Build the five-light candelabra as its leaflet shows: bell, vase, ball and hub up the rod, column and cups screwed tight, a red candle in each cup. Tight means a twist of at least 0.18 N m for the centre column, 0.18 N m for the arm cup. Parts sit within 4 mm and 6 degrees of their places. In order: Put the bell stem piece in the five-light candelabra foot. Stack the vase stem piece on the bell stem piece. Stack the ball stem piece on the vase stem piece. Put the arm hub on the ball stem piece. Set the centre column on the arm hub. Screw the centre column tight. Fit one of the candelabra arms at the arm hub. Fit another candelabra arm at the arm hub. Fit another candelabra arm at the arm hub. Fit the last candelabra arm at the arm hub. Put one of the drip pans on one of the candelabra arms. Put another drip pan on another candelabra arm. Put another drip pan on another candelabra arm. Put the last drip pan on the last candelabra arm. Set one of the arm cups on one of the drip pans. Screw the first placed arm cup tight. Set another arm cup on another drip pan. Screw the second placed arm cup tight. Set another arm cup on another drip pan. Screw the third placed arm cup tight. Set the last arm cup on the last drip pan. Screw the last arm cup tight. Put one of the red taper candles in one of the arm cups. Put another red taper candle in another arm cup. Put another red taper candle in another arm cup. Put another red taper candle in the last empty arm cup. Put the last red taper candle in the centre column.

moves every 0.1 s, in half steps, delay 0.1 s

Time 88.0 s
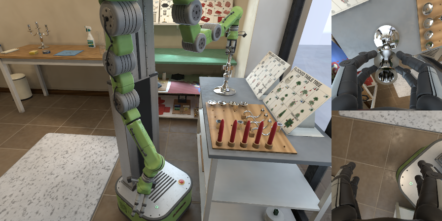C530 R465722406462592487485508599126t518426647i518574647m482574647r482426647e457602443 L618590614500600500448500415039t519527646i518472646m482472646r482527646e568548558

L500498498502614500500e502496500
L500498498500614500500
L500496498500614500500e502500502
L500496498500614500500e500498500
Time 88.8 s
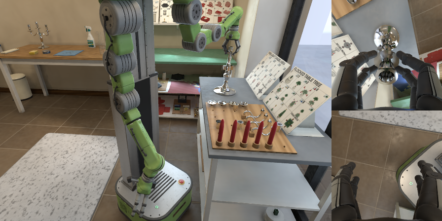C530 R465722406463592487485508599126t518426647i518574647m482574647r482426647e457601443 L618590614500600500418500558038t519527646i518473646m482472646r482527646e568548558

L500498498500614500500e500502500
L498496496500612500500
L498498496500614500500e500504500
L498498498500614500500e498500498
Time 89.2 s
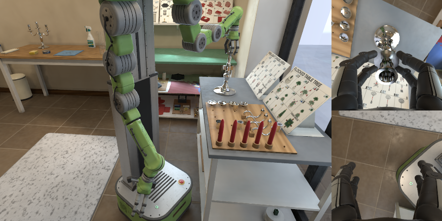C530 R465722406462592487485508599126t518426647i518574647m482574647r482426647e457602443 L618590614500600500486500599038t519527646i518473646m482472646r482527646e568549559

L498496496500614500500e498498498
L498498496500614500500t500490497i500515496m500514496r500486496e500502500
L498498498500614500500t500496499i500505499m500505499r500495499e500504500
L498498498500606498500t500501500i500499500m500499500r500501500
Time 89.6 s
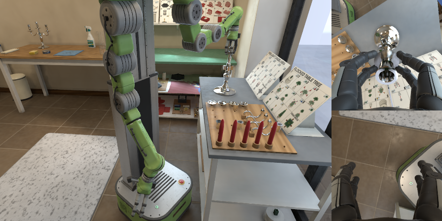C530 R465722406462592487485508599126t518426647i518574647m482574647r482426647e457601443 L618590614500600500563500578039t519527646i518473646m482472646r482527646e568549559

L498498498500568498500t500501500i500499500m500499500r500501500
L498498498500526500500t500502500i500498500m500498500r500501500
Lt500502500i500498500m500498500r500502500
L498498498500500500500t500504500i500496500m500495500r500504500
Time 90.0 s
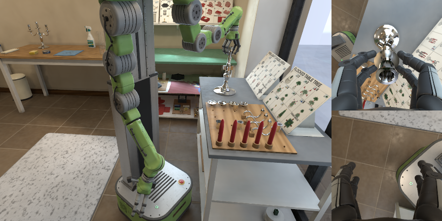C530 R465722406462592487485508599126t518426647i518574647m482574647r482426647e457602443 L618590614500600500593500537043t519529646i518470646m482471646r482529646e568550559

Lt500504500i500496500m500496500r500504500
L498498498502490500500
L498498498500468500500
L498498498500442500500
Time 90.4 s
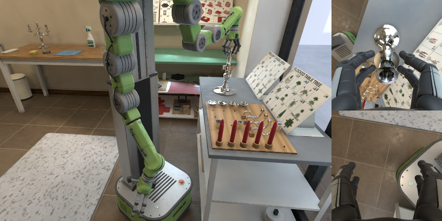C530 R465722406462592487485508599126t518426647i518574647m482574647r482426647e457602443 L618590614500600500592500539051t519533646i518467646m482467646r482533646e568550559

L498498500500414500500
L498498500500394500500
L498498500500388498500
L498498498500386498500
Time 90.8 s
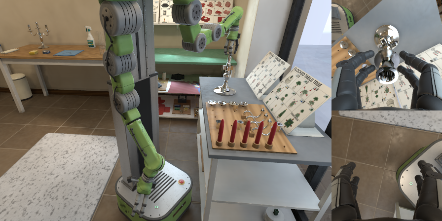C530 R465722406462592487485508599126t518426647i518574647m482574647r482426647e457602443 L618590614500600500557500582052t519534646i518466646m482466646r482533646e568547558

L498498498498386500500r500501500e498484498
L498496500498388500500
L498498500500388500500e502496502
L498498498500386500500e502504500
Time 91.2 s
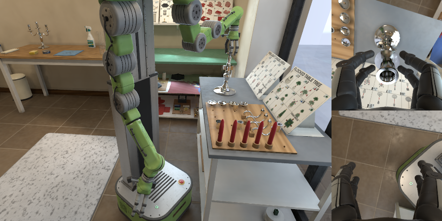C530 R465722406462592487485508599126t518426647i518574647m482574647r482426647e457602443 L618590614500600500478500598052t519534646i518466646m482466646r482534646e567543558

L498500498500386500500e502504502
L498498498500386500500e500498502
L498498498498386500500e500500502
L498498498498386498500e500502502
